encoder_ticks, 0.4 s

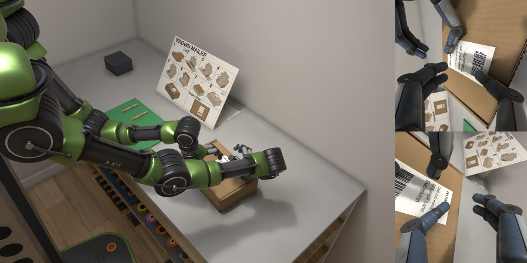R joints 7 40 42 31 -105 -60, 674 -113 912, 16 89 -43, 67 23 71, 40, tips 0 -29 146, 12 28 147, -12 28 146. L joints -40 22 83 -3 -103 47, 582 -98 914, 69 10 -72, -71 -10 -69, 46, tips 0 32 146, 12 -31 146, -12 -30 147. Torso joints 661. Base. Camera 153 -814 1839, 34 65 -68, 89 -46 0
2126,2508,2530,2396,850,1363,40,0,-29,146,12,28,147,-12,28,146,1593,2301,2995,2015,879,2586,46,0,32,146,12,-31,146,-12,-30,147,661,0,0,2048

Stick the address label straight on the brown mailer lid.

2124,2529,2476,2391,880,1349,40,0,-29,146,12,28,146,-12,28,146,1591,2300,2980,2015,895,2590,45,0,31,146,12,-31,146,-12,-30,147,661,0,0,2048
